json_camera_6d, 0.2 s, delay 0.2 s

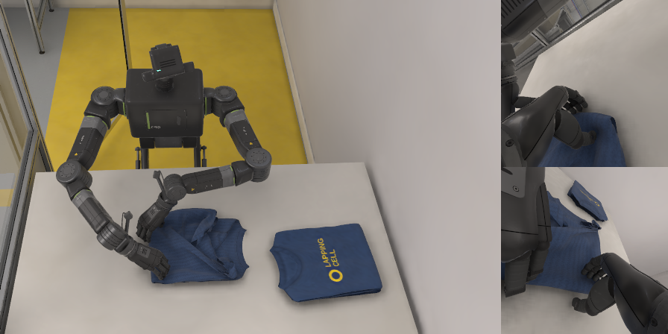R -328 345 1842, 2 66 75, 99 10 -11, 50, tips 15 14 124, 21 79 126, 4 79 125, -12 80 122, -27 82 109. L -354 225 1943, -2 62 79, 83 -43 36, 50, tips 15 -14 124, 21 -79 125, 4 -79 125, -13 -80 122, -28 -82 109. Base. Camera 2465, 8 -65 -76
{"right": {"position": [-0.328, 0.345, 1.842], "rotation": [0.146, -0.742, 0.655, 0.989, 0.097, -0.110], "gripper": 0.050, "thumb": [0.015, 0.014, 0.124], "index": [0.021, 0.079, 0.126], "middle": [0.004, 0.079, 0.125], "ring": [-0.012, 0.080, 0.122], "little": [-0.027, 0.082, 0.109]}, "left": {"position": [-0.354, 0.225, 1.943], "rotation": [-0.564, -0.655, 0.503, 0.826, -0.434, 0.360], "gripper": 0.050, "thumb": [0.015, -0.014, 0.124], "index": [0.021, -0.079, 0.125], "middle": [0.004, -0.079, 0.125], "ring": [-0.013, -0.080, 0.122], "little": [-0.028, -0.082, 0.109]}, "base": [0.000, 0.000, 0.000]}

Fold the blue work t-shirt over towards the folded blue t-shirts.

{"right": {"position": [-0.327, 0.348, 1.845], "rotation": [0.147, -0.744, 0.652, 0.989, 0.104, -0.105], "gripper": 0.040, "thumb": [0.015, 0.019, 0.124], "index": [0.021, 0.074, 0.125], "middle": [0.004, 0.074, 0.125], "ring": [-0.012, 0.075, 0.122], "little": [-0.027, 0.078, 0.109]}, "left": {"position": [-0.351, 0.226, 1.947], "rotation": [-0.564, -0.656, 0.502, 0.826, -0.432, 0.363], "gripper": 0.040, "thumb": [0.015, -0.019, 0.124], "index": [0.021, -0.074, 0.125], "middle": [0.004, -0.074, 0.125], "ring": [-0.013, -0.075, 0.122], "little": [-0.028, -0.078, 0.109]}, "base": [0.000, 0.000, 0.000]}
